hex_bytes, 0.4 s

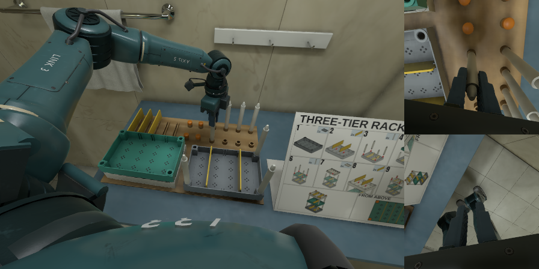R 390 300 51, 0 100 1, 58 1 -81, 14. L 41 432 470, 0 100 0, 47 0 88, 16. Base. Head 29 47. Camera 553, 0 73 68, 100 0 0

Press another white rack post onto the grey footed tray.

800800800800800800DFE83F74C64E8057FF6ECFEC800800800800800
